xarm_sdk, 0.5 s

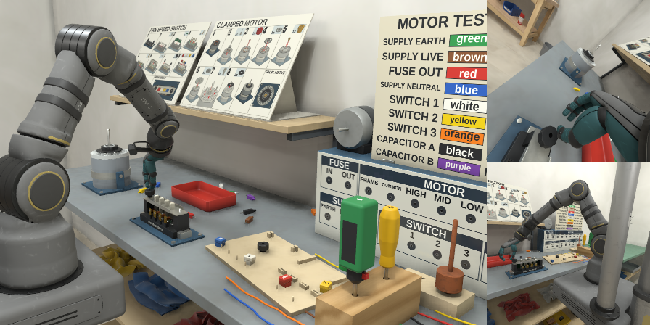R 438 291 89, 0 0 -100, 27 96 0, 20, tips 15 29 102, 20 62 105, 5 62 105. Base. Camera -136 -810 442, 61 76 -23, 78 -63 0
arm.set_servo_cartesian([437.8, 291.0, 88.6, 179.9, -0.1, 164.4])
arm.set_gripper_position(213)
arm.move_thumb(14.7, 29.0, 101.8)
arm.move_index(19.7, 61.7, 105.3)
arm.move_middle(5.2, 61.9, 105.2)
base.move(0.0, 0.0, 0.0)

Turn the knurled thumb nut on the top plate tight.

arm.set_servo_cartesian([410.6, 286.6, 87.3, 180.0, -0.2, 164.6])
arm.set_gripper_position(402)
arm.move_thumb(9.9, 11.0, 105.1)
arm.move_index(19.6, 61.8, 105.3)
arm.move_middle(4.8, 62.1, 105.1)
